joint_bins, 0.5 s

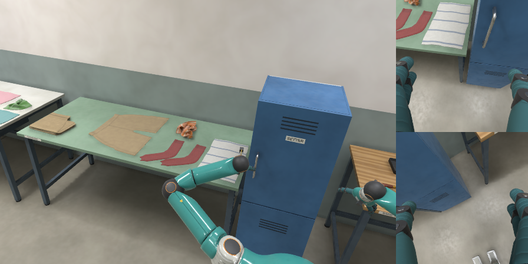R joints -24 130 81 113 -88 80 -3, 509 -249 1156, 64 -5 -77, -37 -90 -24, 126, tips 0 -75 146, 12 74 147, -12 74 147. L joints 115 91 -54 122 -106 88 -27, 544 287 1170, 77 10 -63, 10 -99 -4, 126, tips 0 75 145, 12 -74 147, -12 -74 147. Torso joints 410. Base. Camera -618 168 2030, 83 24 -51, 31 -95 5

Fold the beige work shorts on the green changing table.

125 125 121 127 114 105 54 255 128 128 128 128 128 128 128 128 128 127 117 129 123 144 128 125 255 128 128 128 128 128 128 128 128 128 128 128 128 128
